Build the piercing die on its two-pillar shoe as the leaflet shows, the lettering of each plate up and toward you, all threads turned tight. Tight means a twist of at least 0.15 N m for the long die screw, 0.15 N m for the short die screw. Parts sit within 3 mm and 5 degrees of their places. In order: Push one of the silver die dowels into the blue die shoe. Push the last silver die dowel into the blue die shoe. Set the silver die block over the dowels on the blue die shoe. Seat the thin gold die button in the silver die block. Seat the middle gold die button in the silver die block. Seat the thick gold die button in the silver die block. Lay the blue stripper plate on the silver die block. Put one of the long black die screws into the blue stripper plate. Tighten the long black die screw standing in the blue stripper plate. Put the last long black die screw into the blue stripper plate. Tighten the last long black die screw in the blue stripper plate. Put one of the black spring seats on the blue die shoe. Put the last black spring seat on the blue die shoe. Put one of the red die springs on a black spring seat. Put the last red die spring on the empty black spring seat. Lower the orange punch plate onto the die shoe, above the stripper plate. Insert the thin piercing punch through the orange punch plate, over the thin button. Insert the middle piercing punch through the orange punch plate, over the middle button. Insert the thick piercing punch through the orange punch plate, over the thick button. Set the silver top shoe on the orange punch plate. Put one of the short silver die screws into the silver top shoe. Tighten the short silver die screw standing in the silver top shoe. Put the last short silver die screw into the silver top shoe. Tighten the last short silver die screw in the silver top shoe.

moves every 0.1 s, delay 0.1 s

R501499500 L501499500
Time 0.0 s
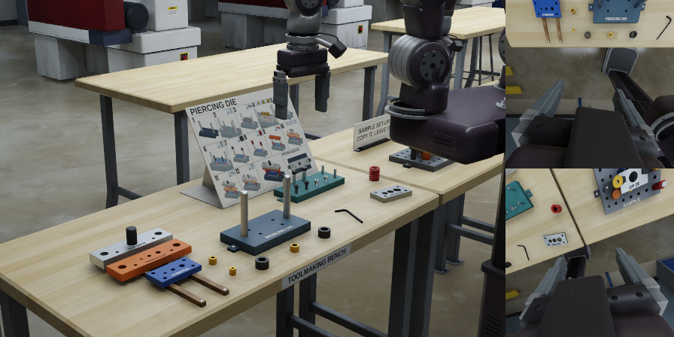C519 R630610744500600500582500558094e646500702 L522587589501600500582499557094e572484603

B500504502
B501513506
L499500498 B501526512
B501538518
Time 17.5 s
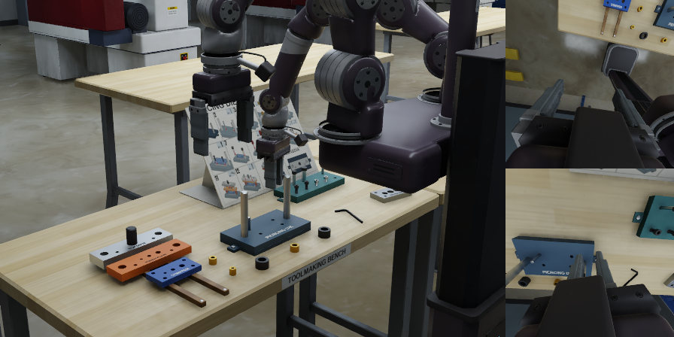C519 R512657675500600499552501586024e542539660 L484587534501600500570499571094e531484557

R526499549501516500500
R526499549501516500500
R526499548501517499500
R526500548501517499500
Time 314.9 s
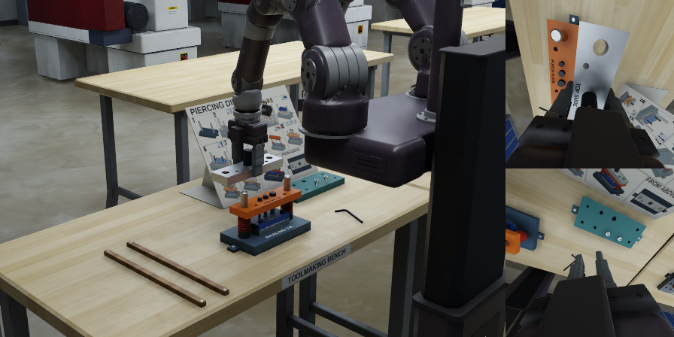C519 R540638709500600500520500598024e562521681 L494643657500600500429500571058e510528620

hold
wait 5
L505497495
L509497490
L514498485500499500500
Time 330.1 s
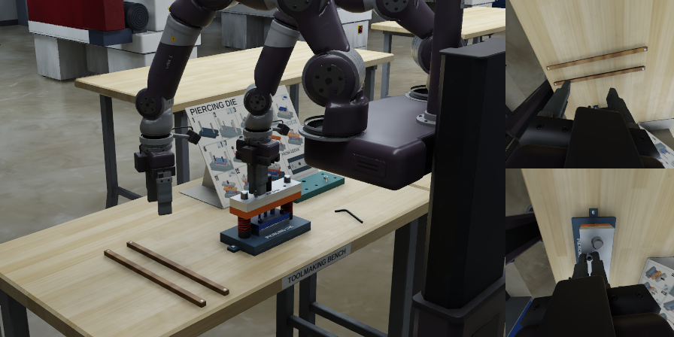C519 R499648635499600500425499566012e533530633 L447639590500600500460500592070e482521579

R503501496500560500500
R502501496499560500500
R501501496499561500500
R501501496500561500500
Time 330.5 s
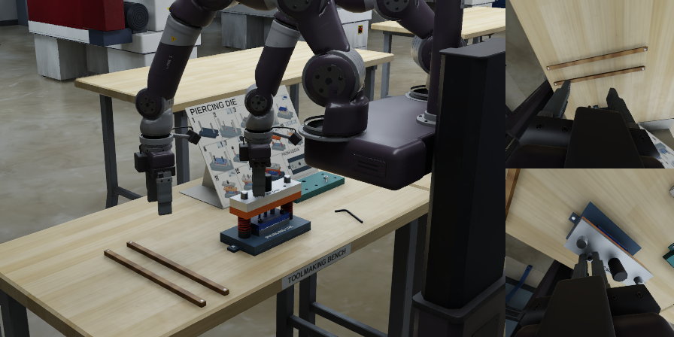C519 R500648634500600501504499600012e533529633 L447639590500600500460500592070e482521579

R500501497500560500500
R499501497499560501500
R499501498500561501500
R499501498500557500510
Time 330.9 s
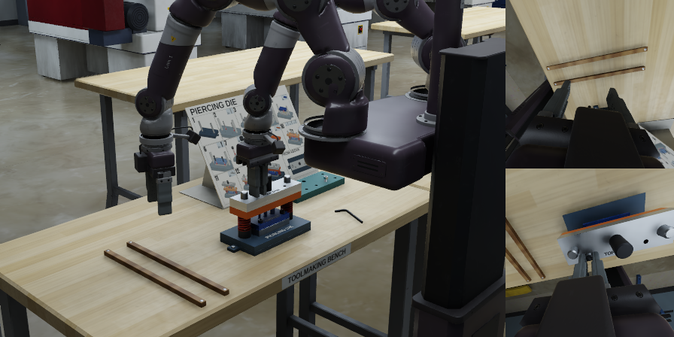C519 R499648632500600500581500559012e533530632 L447639590500600500460500592070e482521579

R500501499499536500505
hold
R501499500500502501500
R501499500500496501500
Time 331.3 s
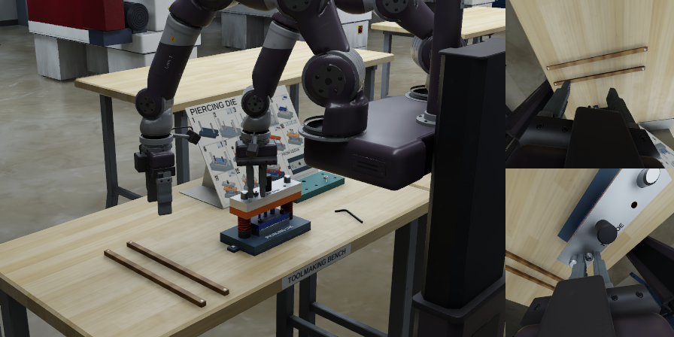C519 R499648632500600500600500509017e533531632 L447639590500600500460500592070e482521579

R503499500500475500500
R504499501500453500500
R504499501500442500500
R503499502500440500500
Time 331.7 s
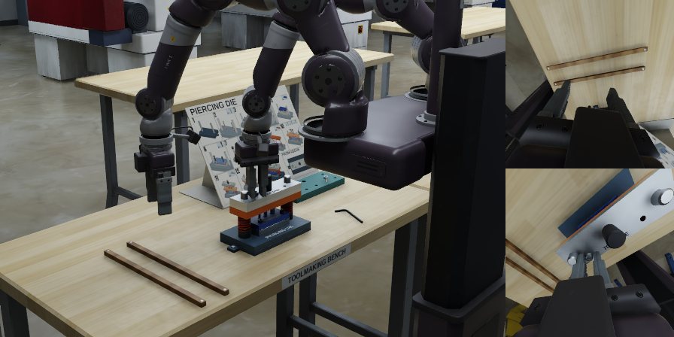C519 R499648632500600500590500543017e533530632 L447639590500600500460500592070e482521579

R503499503500440500500
R503499503500440500500
R502499503500440500500
R501499503500440500500
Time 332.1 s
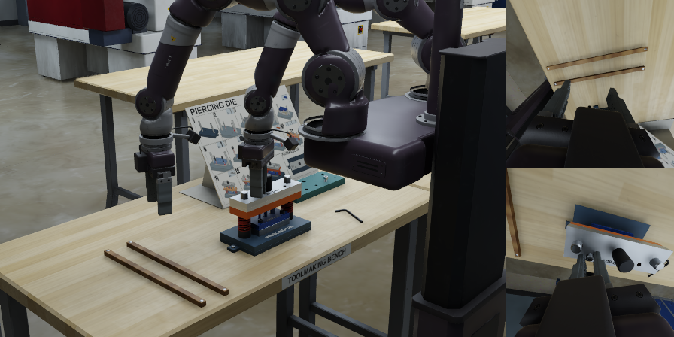C519 R500648633500600500523500597017e533530633 L447639590500600500460500592070e482521579

R501499503500440500500
R500499503500440500500
R499499502500440500500
R499499502500440500500
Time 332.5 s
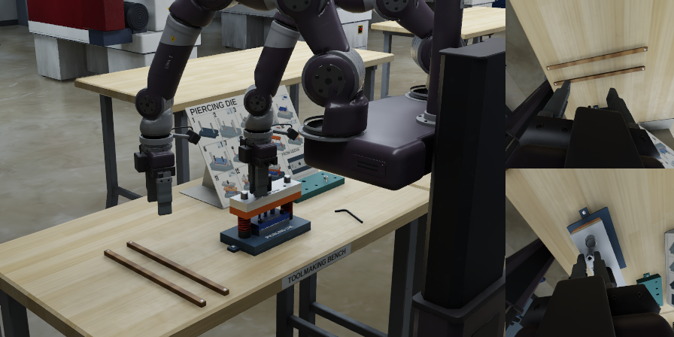C519 R499648634500600500439500579017e533530633 L447639590500600500460500592070e482521579

R499499501500440500500
R499499501500440500500
R499499500500440500500
R499499499500444500483
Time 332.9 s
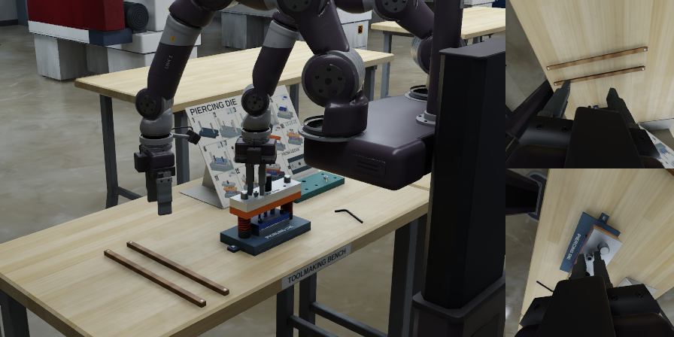C519 R498648635500600500400500501017e533530634 L447639590500600500460500592070e482521579

R500499499500465500500
R501499500500487501500
R501499500
R501499500500504500500
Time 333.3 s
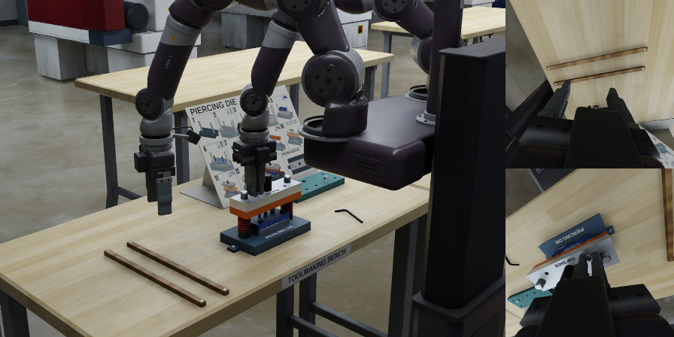C519 R498648635500600500413500450012e533531634 L447639590500600500460500592070e482521579

R502499501500525500500
R504499501500548500500
R504499500500558500500
R504499500500560500500
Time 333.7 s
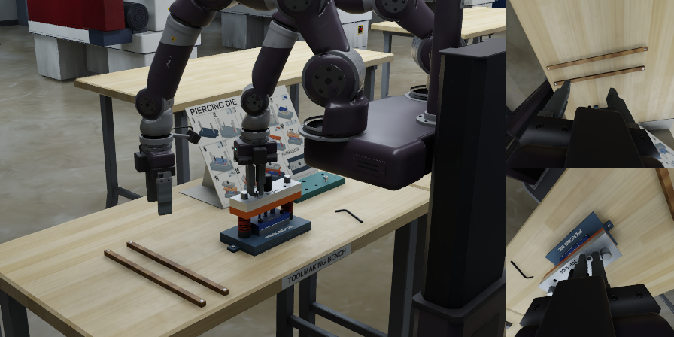C519 R498648635500600500401500484012e533530634 L447639590500600500460500592070e482521579

R504499499500560500500
R504499499500560500500
R504499498500560500500
R504499497500560500500
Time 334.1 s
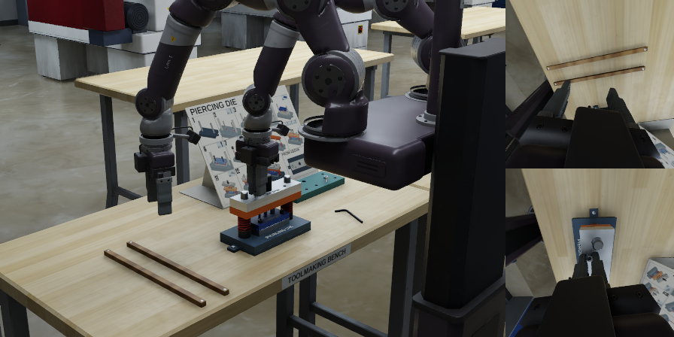C519 R499648635500600500425500567012e533530634 L447639590500600500460500592070e482521579

R503499497500560500500
R503499497500560500500
R502499497500560500500
R501499497500560500500
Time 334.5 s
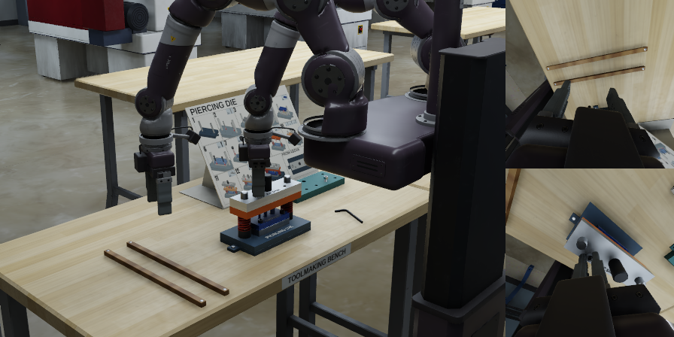C519 R500648633500600500505500600012e533530633 L447639590500600500460500592070e482521579

R501499497500560500500
R500499497500560500500e495500498 Le500501500
R499499497500560500500
R499499498500555500510
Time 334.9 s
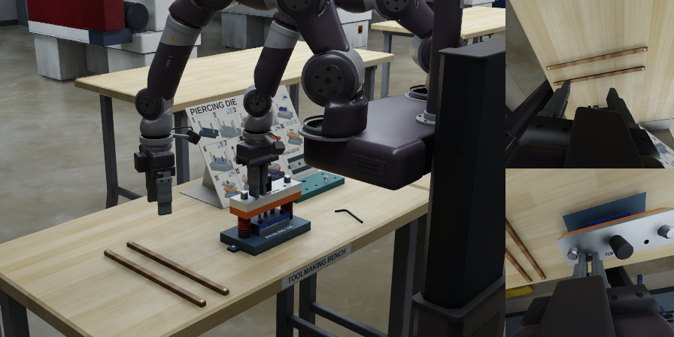C519 R499648633500600500581500558012e533530632 L447639590500600500460500592070e482521579

R500499498500535500505
hold
hold
hold
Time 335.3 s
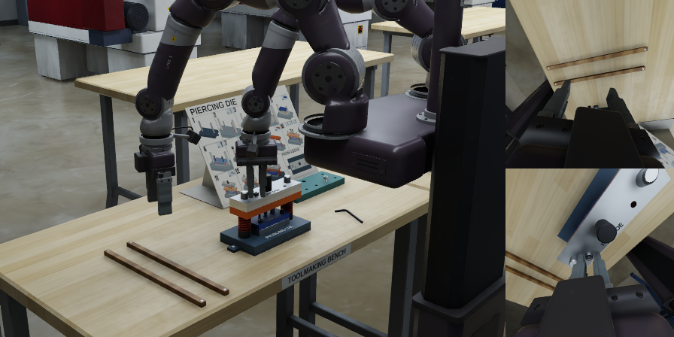C519 R499648632501600501600499508017e532530631 L447639590500600500460500592070e482521579

hold
hold
hold
R503499501500475501500
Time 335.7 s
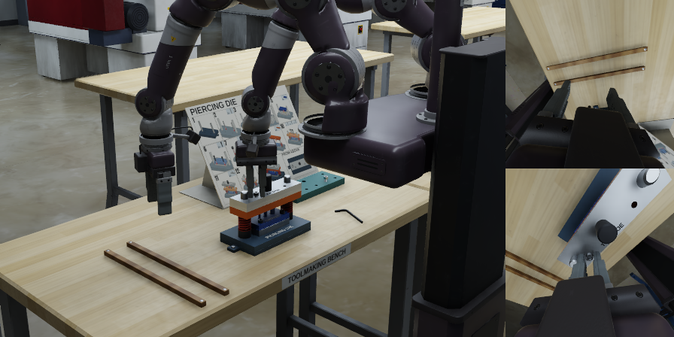C519 R498648632500600500600500509017e532530632 L447639590500600500460500592070e482521579

R504499502499451500500
R504499502500441500500
R504499502500440500500
R503499502500440500500
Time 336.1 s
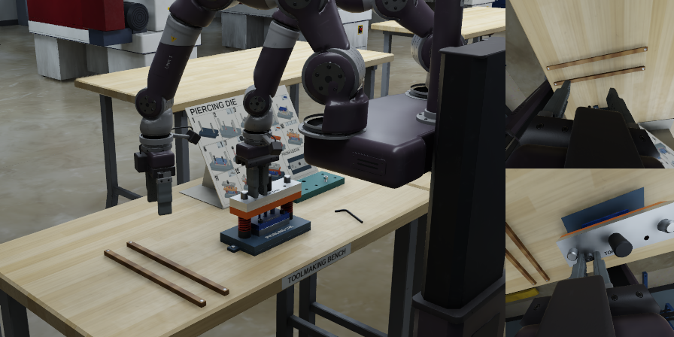C519 R499648633500600500571500570017e532530632 L447639590500600500460500592070e482521579

R503499503500440500500
R502499503500440500500
R501499503500440500500
R500500503500440500500
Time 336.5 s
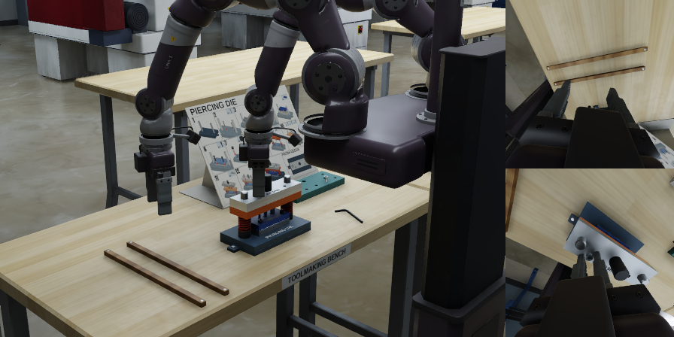C519 R500648634500600500490500599017e533529633 L447639590500600500460500592070e482521579

R500500503500440500500
R500499503500440500500
R499499502500440500500
R499499501500440500500
